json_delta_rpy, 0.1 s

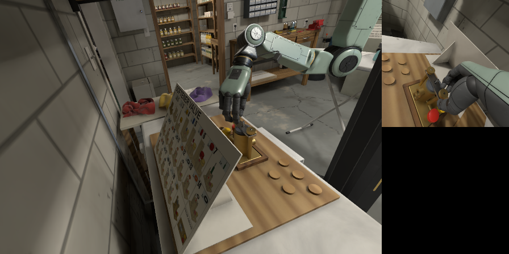R 485 209 156, 1 3 -100, 46 89 3, 28, tips 20 31 149, 31 79 150, 8 79 150, -13 48 79. Base. Camera 499 752 476, 24 -80 -55, -97 -20 -13

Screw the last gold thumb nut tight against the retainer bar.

{"arm": {"grip": 0.19, "index": {"index_x": 0.0, "index_y": -1.8, "index_z": 0.0}, "middle": {"middle_x": 0.0, "middle_y": -2.0, "middle_z": 0.0}}}
